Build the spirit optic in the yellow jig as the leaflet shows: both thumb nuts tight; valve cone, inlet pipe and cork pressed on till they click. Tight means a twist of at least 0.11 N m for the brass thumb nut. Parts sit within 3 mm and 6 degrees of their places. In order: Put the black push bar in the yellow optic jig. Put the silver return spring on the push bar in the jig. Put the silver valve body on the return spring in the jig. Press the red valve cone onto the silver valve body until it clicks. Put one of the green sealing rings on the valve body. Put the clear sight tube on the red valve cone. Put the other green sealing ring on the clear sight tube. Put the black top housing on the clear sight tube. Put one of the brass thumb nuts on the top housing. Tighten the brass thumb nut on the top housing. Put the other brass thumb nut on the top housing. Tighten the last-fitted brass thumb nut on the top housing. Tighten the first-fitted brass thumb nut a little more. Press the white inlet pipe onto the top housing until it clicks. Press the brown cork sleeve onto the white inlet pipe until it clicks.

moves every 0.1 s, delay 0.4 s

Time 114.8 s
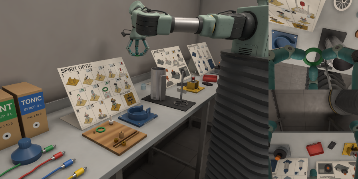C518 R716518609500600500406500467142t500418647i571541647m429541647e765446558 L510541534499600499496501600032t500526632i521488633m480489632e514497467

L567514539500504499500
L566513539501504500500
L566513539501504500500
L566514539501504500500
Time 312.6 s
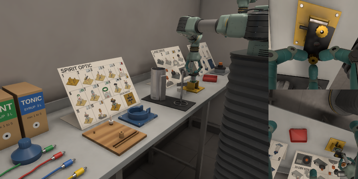C518 R684518612500600500421500439142t500418647i571541647m429541647e746447579 L601580588500600500598500521024t500520632i517490633m483490632e570501527

hold
hold
Lt500496500i496502500m503502500
Lt500495500
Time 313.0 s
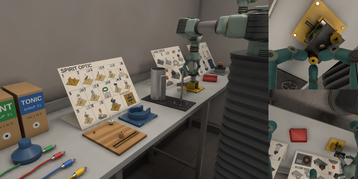C518 R684518612500600500421500439142t500418647i571541647m429541647e746446579 L601580588500600499587500549024t500520632i517490633m483490632e570502527

Li496503500m504502500
Lt500496501i496503500m504502501
Lt500499501i499501500m504502501
Lt500498498i495503496m504502497
Lt500494495i490506492m509505492
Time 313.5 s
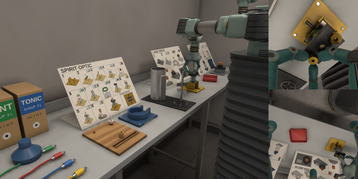C518 R684518612500600500421500439142t500418647i571541647m429541647e746446579 L601580588500600500587500549017t500516632i514492633m486492632e570502527

hold
L500499498501502500500i491505494m508504494
L500498498501512500500
L500498498500524500500
L500498498500532500500
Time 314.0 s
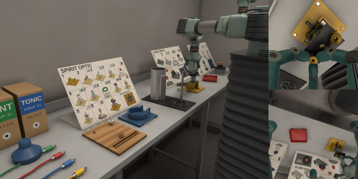C518 R684518612500600500421500439142t500418647i571541647m429541647e746447579 L601580588500600499587500549013t500515632i513493632m488493631e570503527

L500498498500533500500
L500498498500524500500
hold
Li493508494m509502495
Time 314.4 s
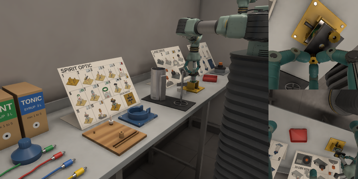C518 R684518612500600500421500439142t500418647i571541647m429541647e746447579 L601580588500600500594500533013t500515632i512492632m487494631e570502527

Lt500494496i492509493m511502494
Lt500493495i491510492m512503492
L500498498501502500500t500492494i490511490m513503491
L500498498501510500500
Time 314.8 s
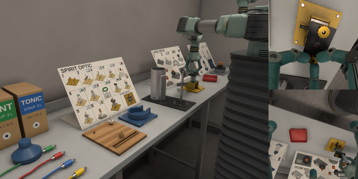C518 R684518612500600500421500439142t500418647i571541647m429541647e746447579 L601580588500600499600500508013t500514631i511491632m487495631e570501527

L500498498500519500500t500492495i490511491
L500498498500526500500
L500498498500527500500
L500498498500519500500
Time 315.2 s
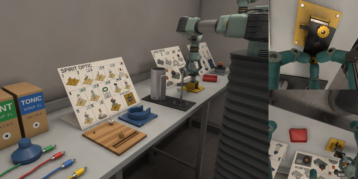C518 R684518612500600500421500439142t500418647i571541647m429541647e746447579 L601580588500600500600500501012t500514631i511491632m487495631e570501527

L500498498500510500500i491512490m514502491
hold
hold
hold
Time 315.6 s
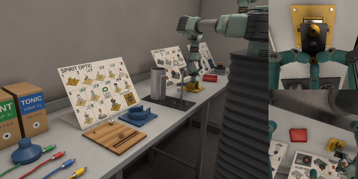C518 R684518612500600500421500439142t500418647i571541647m429541647e746447579 L601580588500600500597500476013t500514631i511491632m486495631e570500527

L500498498500510500500i491514490m515501491
L500498498500520500500
L500498498500527500500
L500498498500527500500
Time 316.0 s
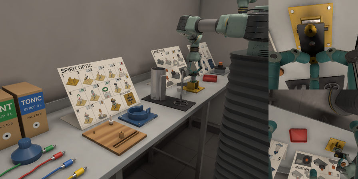C518 R684518612500600500421500439142t500418647i571541647m429541647e746446579 L601580588500600500596500473013t500514631i511491632m486495631e570500527

L500498498500519500500
hold
Li492514490m515500491
L500498498501501500500
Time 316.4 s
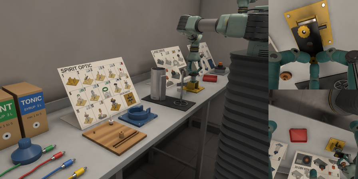C518 R684518612500600500421500439142t500418647i571541647m429541647e746446579 L601580588500600499586500449013t500514631i511492632m487495631e571499528

hold
hold
L500499498500511500500
L500499498500520500500
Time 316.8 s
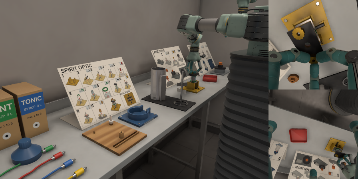C518 R684518612500600500421500439142t500418647i571541647m429541647e746446579 L601580588500600499582500442013t500514631i512492632m487495631e571498528

L500499498500527500500
L500499498500527500500
L500499498500520500500
Lm515500491
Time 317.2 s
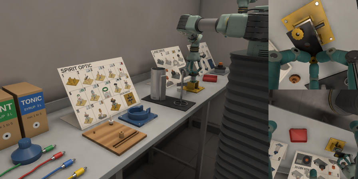C518 R684518612500600500421500439142t500418647i571541647m429541647e746446579 L600580588500600500575500434012t500514632i512493632m487494631e571498528

hold
L500499498
hold
Lt500494496i492508493m510503494
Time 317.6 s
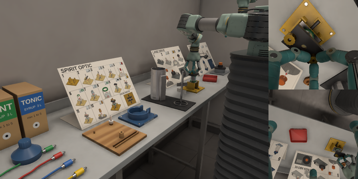C518 R684518612500600500421500439142t500418647i571541647m429541647e746447579 L600580588500600500557500418013t500514631i513494632m487494631e571497528

Lt500498499i497503498m504501498
Lt500501500i501500500m499500500
Lt500502500i502499500m498499500
Lt500504500i503498500m497498500
Lt500504500i503498500m497498500
hold
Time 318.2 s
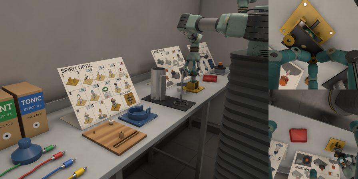C518 R684518612500600500421500439142t500418647i571541647m429541647e746447579 L600580588500600500557500418013t500515632i513494632m488492631e571497528

Li502498500
L500498498500498500500m498499501
L500498498500488500500t500501501
L500498498500476500500i500499500
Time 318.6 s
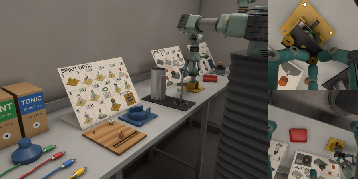C518 R684518612500600500421500439142t500418647i571541647m429541647e746447579 L600580588500600500556500417022t500519632i517492632m484490631e571498528

L500499498500461500500
L500499498500451500500e499509500
L500499499501445500500
L499498499501443500500
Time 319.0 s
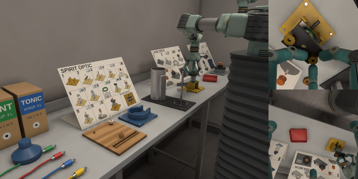C518 R684518612500600500421500439142t500418647i571541647m429541647e746446579 L601580588500600499570500429024t500520633i518491632m483490632e571498528

L499499498500442500500
L500498498500443500500
L500499498500450500500
L500499498500459500500
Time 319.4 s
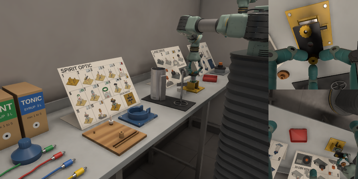C518 R684518612500600500421500439142t500418647i571541647m429541647e746446579 L601580588500600500598500478024t500521633i517490632m483489632e570500527

L500499498500474500500
hold
hold
hold
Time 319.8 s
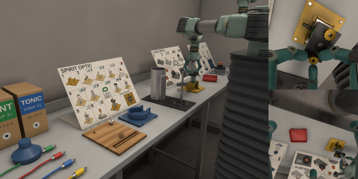C518 R684518612500600500421500439142t500418647i571541647m429541647e746446579 L600580588500600500592500539024t500521633i517490632m483489632e570502527

hold
Lt500495500i496502500m504503500
hold
Lt500495500
Lt500496500i496502500m504502500
Lt500499499i498501499m502501499
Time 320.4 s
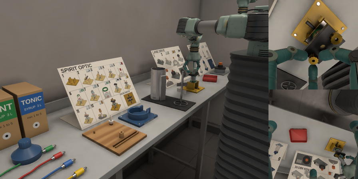C518 R684518612500600500421500439142t500418647i571541647m429541647e746447579 L600580588500600499587500549024t500520633i517490632m483489632e570502527

Lt500497497i495503496m505503496
Lt500495495i492505493m509505493
Lt500493495i491505493m509506493
L500498498501506500500t500493496i491505495m509506494
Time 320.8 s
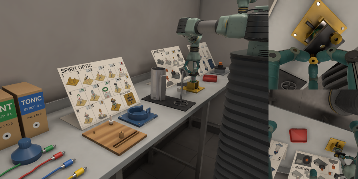C518 R684518612500600500421500439142t500418647i571541647m429541647e746447579 L600580588500600500587500549015t500515633i513492632m487492633e570502527

L500498498501518500500
L500498498500529500500
L500498498500534500500
L501498498500529500500m510504494
L500498498500518500500t500492495i492508493m513504492
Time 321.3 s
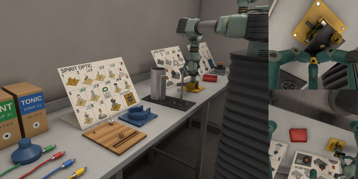C518 R684518612500600500421500439142t500418647i571541647m429541647e746446579 L600580588500600500591500542012t500515632i512493631m487493631e569502527

Lt500491495i491510492m515504491
Lt500491494i490512491m516504490
Lm516503490
Li491512490
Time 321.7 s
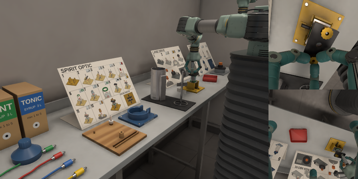C518 R684518612500600500421500439142t500418647i571541647m429541647e746446579 L600580588500600500600500509013t500514632i510490632m486495632e570500527

L500499498500505500500
L500499498500514500500
L500499498500523500500i492513491m516501491
L500499498500528500500
L500499499500524499500
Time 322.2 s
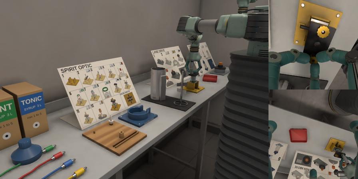C518 R684518612500600500421500439142t500418647i571541647m429541647e746447579 L600580588500600500600500507013t500514632i511490632m486496632e570500527

hold
L500499499500506500500t500492495i492515491m516500491
hold
Li493516490m516499490
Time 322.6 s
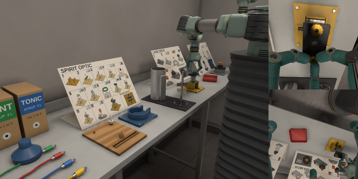C518 R684518612500600500421500439142t500418647i571541647m429541647e746447579 L600580588500600499598500478013t500514632i511490632m487496632e570499528

hold
Lt500496498i495506496m508501496
Lt500500501i499500500m501500500
Lt500502500i501499500m499499500
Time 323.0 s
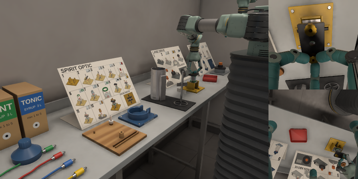C518 R684518612500600500421500439142t500418647i571541647m429541647e746447579 L600580588500600499596500473013t500514632i511490632m486496632e571499528

L500499498t500503500i503499500m498498500
Lt500504499i504498500m497498500
Lt500504500i504498500m497498500
Lt500502500m497498500
Lt500501500i503501500m499497500
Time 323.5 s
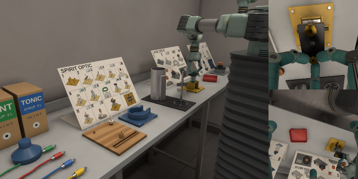C518 R684518612500600500421500439142t500418647i571541647m429541647e746447579 L600580588500600499596500473015t500516632i511489632m485496633e571499528

Lm500497500
Li502502500m500497500
L500494498m500498500
L500486498501500500500
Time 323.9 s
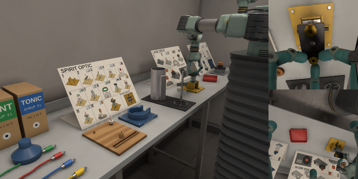C518 R684518612500600500421500439142t500418647i571541647m429541647e746446579 L600580588500600499596500473023t500520632i515487632m482493632e571499528

L500478498
L500474498
L500478498
hold
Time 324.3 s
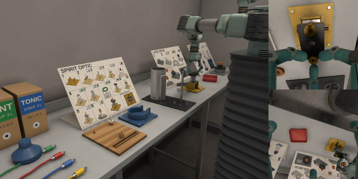C518 R684518612500600500421500439142t500418647i571541647m429541647e746446579 L600578588500600500596500473024t500520632i517489632m482490632e570498528

L500494499
hold
hold
hold
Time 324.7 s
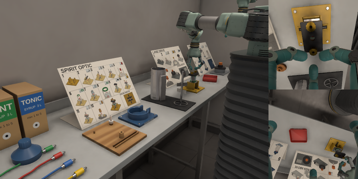C518 R684518612500600500421500439142t500418647i571541647m429541647e746446579 L600572588500600500596500473024t500520632i517489632m482490632e570493527

Lt500503503i503499503m498498503
Lt500516511i514493511m487492511
Lt500535516i533482516m468481516
Lt500551513i546474512m454473512
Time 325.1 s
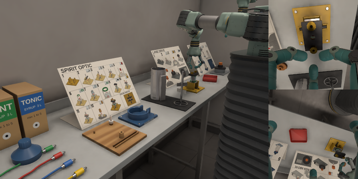C518 R684518612500600500421500439142t500418647i571541647m429541647e746447579 L600571588500600500596500473024t500520632i517489632m482490632e570493527

Lt500542505i541476504m459476504
Lt500529498i526485498
Lt500513497
hold
hold
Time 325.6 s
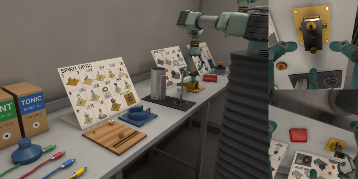C518 R684518612500600500421500439142t500418647i571541647m429541647e746446579 L600571588500600500596500473122t500569650i560465649m440465650e570493527

L499488496t500488500i493504500m507504499
L496477494500499499500t500486500i490506500m510506499e495491496
L488465486500497499500i490506500
L478461475500495500500t500493499i491505499m509505499
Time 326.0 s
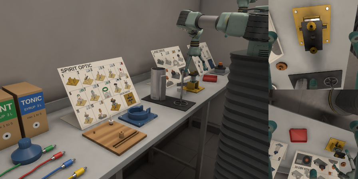C518 R684518612500600500421500439142t500418647i571541647m429541647e746447579 L600571588500600500596500473142t500582647i571459647m430459647e570493527

L465464462500492500500t500495500i491505500m510506500
L456470452500490500500t500495500i490506500m511506500
L450475446500489500500t500495500i490506500m511506500
L449478444500489500500t500494500i490506500m511506500
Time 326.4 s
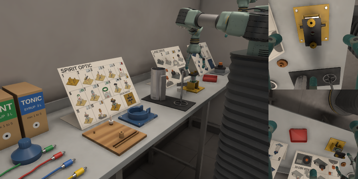C518 R684518612500600500421500439142t500418647i571541647m429541647e746446579 L598563586500600500597500475122t500568647i560465647m440465647e565487523

L448479443499488500500t500493500i490506500m511506500
L448480443499488500500t500492500i490506500m511506500
L448482443499488500500t500492500i490506500m510506500
L448485443499488500500t500491500i490506500m510506500
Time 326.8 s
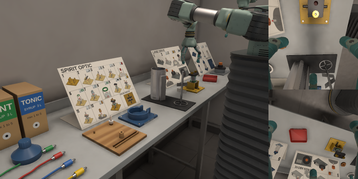C518 R684518612500600500421500439142t500418647i571541647m429541647e746446579 L583553570500600501599500486100t500562647i549472647m452472646e549479505

L447488442499488500500t500492500i489506500m510506500
L446491442500488500500t500488500i489506500m510506500
L446494442500488500500t500488500i489506500m510506500
L446498442500488500500t500488500i489506500m510506500
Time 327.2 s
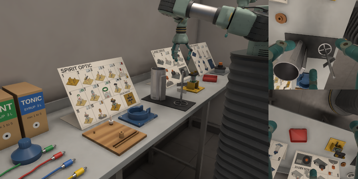C518 R684518612500600500421500439142t500418647i571541647m429541647e746446579 L564546551500600501600500501075t500552647i538478647m464479647e537475482

L447502442499488500500t500488500i495503500m504503500
L447505442499488500500t500488500i495503500m504503500
L447509443499488500500t500488500m503501500
L448512444499488500500t500494498i489506496m511506496
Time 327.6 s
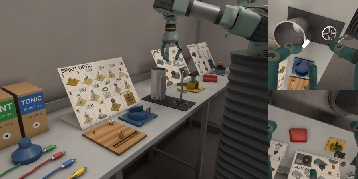C518 R684518612500600500421500439142t500418647i571541647m429541647e746446579 L542544528500600501599500517045t500537647i524486647m477486647e531476458

L448517445500488501500t500497500i499501500m502501500
L449520445500488501500t500495498i494504497m506504497
L450524445500488501500t500488496i488507494m511507494
L451527446499489500500t500499500i501500500m499500500
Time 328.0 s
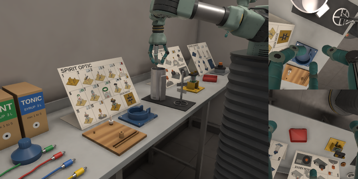C518 R684518612500600500421500439142t500418647i571541647m429541647e746446579 L523547508501600500595499532027t500524646i518489647m482489646e531481438

L451529447499489501500t500503502i506496503m494496503
L452530447499489501500
L452530447500489501500
L452530448500489501500
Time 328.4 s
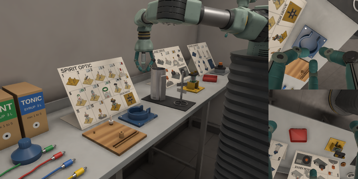C518 R684518612500600500421500439142t500418647i571541647m429541647e746446579 L507554492501600501590499544010t500516644i510494643m490495642e532488424

L454531449500489501500
L457533453500490501500
L466538463500492501500
L476541474500494501500
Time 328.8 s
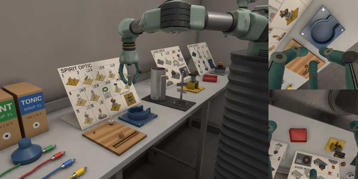C518 R684518612500600500421500439142t500418647i571541647m429541647e746446579 L487567471501600500582499557026t500522647i518489647m482489646e534494419

L487539485
L495532492
L499520497
hold
